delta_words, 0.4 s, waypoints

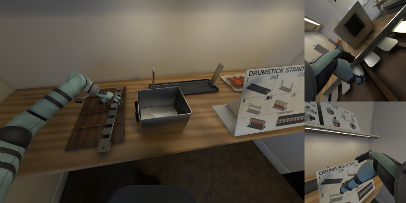R 482 103 154, -31 63 71, 73 -33 60, 81, tips 13 -10 103, 18 89 104, 3 90 105. L -216 437 381, 20 98 -3, -98 20 -3, 46, tips 13 -11 104, 18 -69 105, 3 -70 105. Base. Head 0 38. Camera 1345, 0 73 69, 100 0 0

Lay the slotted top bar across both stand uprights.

R away 1t500500500 L right 1 up 6 tipaway 0 close 15t503466491i499524495m500512498 B500500500
